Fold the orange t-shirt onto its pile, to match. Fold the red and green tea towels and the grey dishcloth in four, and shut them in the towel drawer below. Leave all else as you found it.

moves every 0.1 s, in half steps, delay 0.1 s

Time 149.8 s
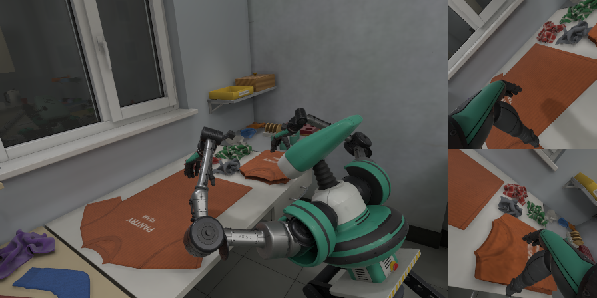C520 R559630568499600501436499577096t515488623i521606624m504606625r487607622l472604602e649625558 L469617487500600501564500423096t515512623i521394624m504394625r487393622l472396602e473619400

hold
B502502501
B506508505
B513517510
B519526516
R493500498 L493504498 B524533520
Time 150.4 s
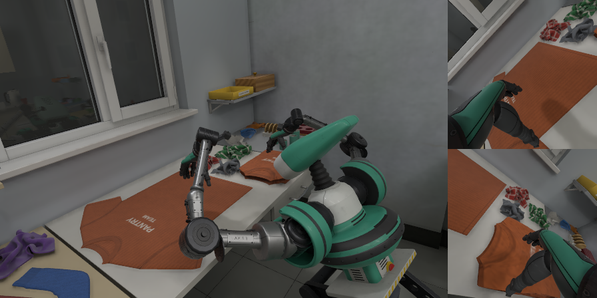C520 R548630566499600501434499575096t515488623i521606624m504606625r487607622l472604602e638625558 L460617483500600501566501425096t515512623i521394624m504394625r487393622l472396602e466619396

B528539524
B532543526
B533546528
R497500499 B534547528
B533546527
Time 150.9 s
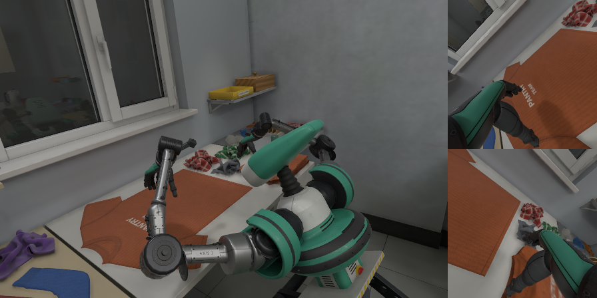C520 R507630557499600500427499568096t515488623i521606624m504606625r487607622l472604602e598625558 L427617467500600501573500432096t515512623i521394624m504394625r487393622l472396602e442619380

B531542525
B527537523
B523531519
B517524514
B511515509
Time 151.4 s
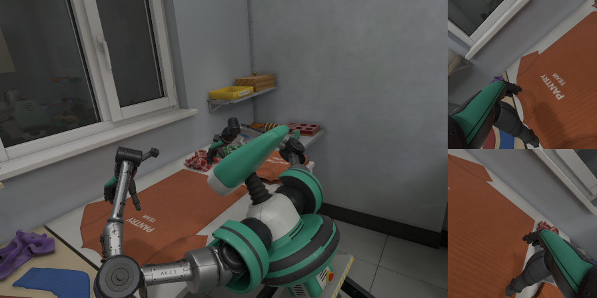C520 R475630547500600501422499563096t515488623i521606624m504606625r487607622l472604602e566625555 L402618451501600501578500437096t515512623i521394624m504394625r487393622l472396602e424619366

hold
hold
hold
hold
hold
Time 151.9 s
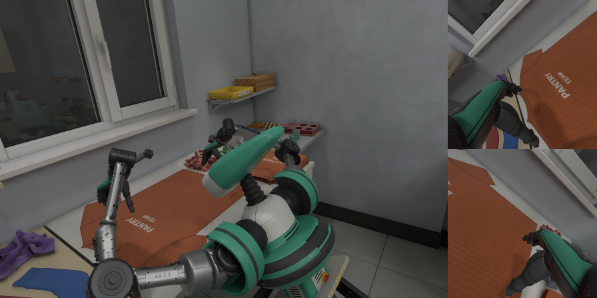C520 R473630547499600500422499562096t515488623i521606624m504606625r487607622l472604602e563625555 L401617450500600501578500438096t515512623i521394624m504394625r487393622l472396602e423619365

hold
hold
hold
hold
R498500501 L498500501
R495500510 L489502504
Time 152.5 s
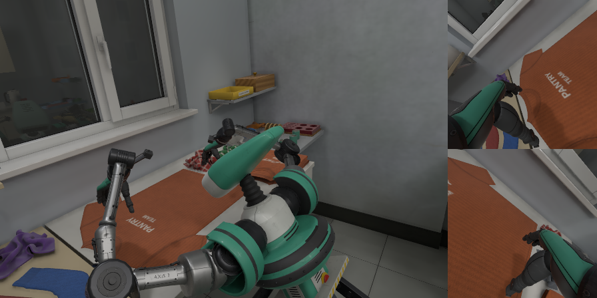C520 R473630547499600500422499562096t515488623i521606624m504606625r487607622l472604602e563625555 L401617450500600501578500438096t515512623i521394624m504394625r487393622l472396602e423619365

R490500523 L476508511
R481502539 L458514518
R475504552 L443520524
R469508565 L432526530
R463510572500500500500 L426530535
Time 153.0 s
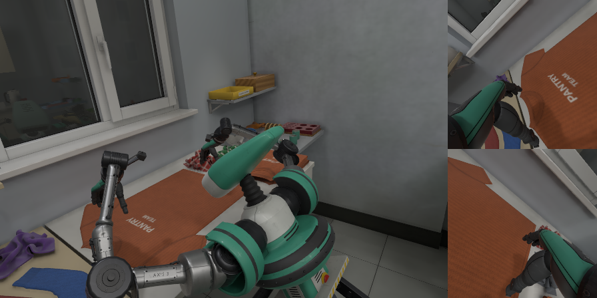C520 R469631556500600500422500562096t515488623i521606624m504606625r487607622l472604602e560626555 L391621454501600501578500438096t515512623i521394624m504394625r487393622l472396602e421620369

R462514575 L422534537e487500533
R460516575 L423538538499500503500e488500535
R462518573 L426538537e487504537
R459520572 L427540539e486506542
R458522570 L427540539e487506544
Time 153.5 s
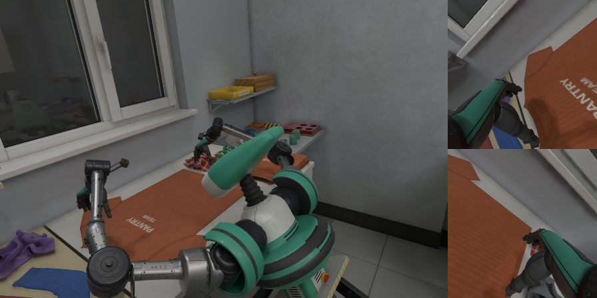C520 R458635575500600499422500562096t515488623i521606624m504606625r487607622l472604602e552627556 L372630464501600500578499438096t515512623i521394624m504394625r487393622l472396602e417620379

R458526570t500502501i500498501m500497500r500497500l500498501 L429542538t500498501i500502501m500503500r500503500l500502501e488506547
R458526568t500505501m500499500 L431542537t500495501m500501500
R455528567t500502501m500498500r500498500l500499500e448498494 L432544539t500499501m500502500r500502500
R455534567t500505501i500494501m500495500r500495500l500496502e450498492 L434546540t500495501i500506501m500505500r500505500l500504502
R456540564t500506500i500491500m500492500r500492500l500493504 L436548540t500492500i500509500m500508500r500508500l500507503
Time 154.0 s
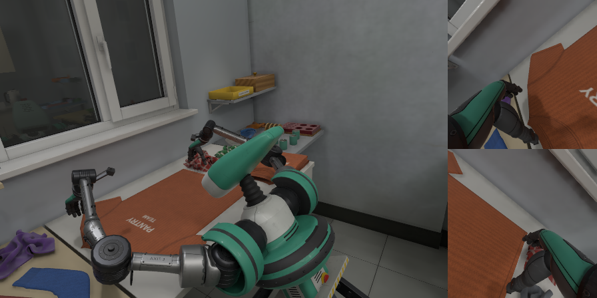C520 R447642592500600499422501562096t515491624i521604625m504604625r488604622l472602603e540627554 L353641474501600500578499438096t515510624i521396625m504396625r488396622l472398603e414622393

R460544558i500489500m500488500r500488500l500494503 L443550535t500488501i500511500m500512500r500512500
R463540549t500506500i500491500m500488500r500489500l501495502 L450542532t500496501i500501500m500501500r500504500l500503502
R473530536t500505500i500495500m500495500r500495500l501494502 L464532524t500488502i500504501m500502500r500503500l500502501
R481522524t500506500i500497500m500496500r500497500 L477520518t500504499i500505500m500504500r500503500l501505502
R491510514t500503500i500501500m500499500 L488508509t500500498i500503500m500505500r500505500l500501501
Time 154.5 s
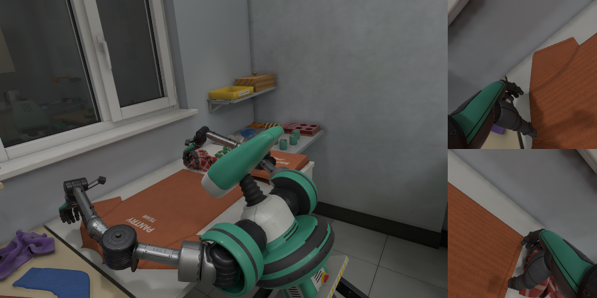C520 R438652605500600499422501562074t515501624i521589625m504590625r488590622l473593608e527629551 L341652482501600500578500438075t515495627i521407626m504404625r488406622l472405607e414626407

Rt500507501i500497500m500497500 L497502503t500500498i500502499m500505500l500503501
Rt500502500i500499500m500499500 Lt500499499i500501500m500503500l500502501
Rt500505500i500497500m500499500 Lt500497500m500503500
Rt500499500i500501500 Lt500491500i500505500m500504500
Lt500498500i500501500m500501500
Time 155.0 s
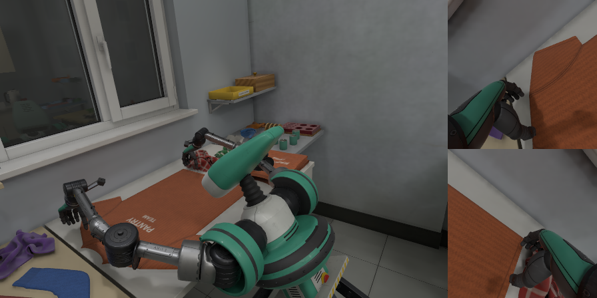C520 R437653606500600500422500562065t515507625i521587625m504588625r488589622l473591608e527629551 L340653483500600500578500438070t515496625i521411626m504411625r488411622l472409609e414626408

R501500497t500498500i500501500 L502500499t500494500i500503500m500502500
R503502497 L504502500t500503500i500498500m500499500
R505506496 L510506503
R505508496 L510506503
R504508494 L510506503t500502500
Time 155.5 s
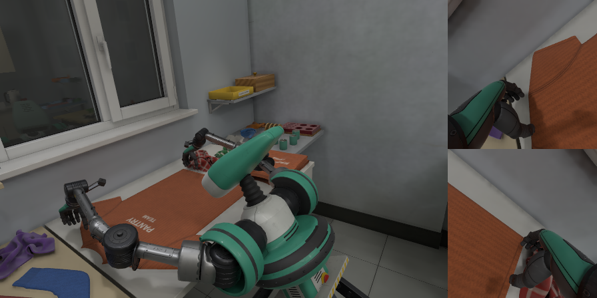C520 R438654606500600500422500562068t515505625i521588625m504588625r488589622l473591608e528630552 L341654483500600501578500438066t515493625i521412626m504412625r488411622l472409609e414627406

R502506495 L510508503
R503508497 L507510502
R503508497 L507510502
R503510497 L507508502
R503508497 L507508502
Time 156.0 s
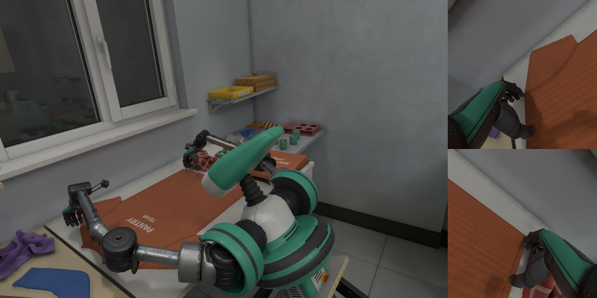C520 R438656605500600500422500562068t515505625i521588625m504588625r488589622l473591608e530632553 L343656484500600501578500438068t515494625i521412626m504412625r488411622l472409609e413628404

R503510497 L504510500
R503510497 L504512499
R502512499 L504512499
R502510499 L502510499
R501508497 L502506499
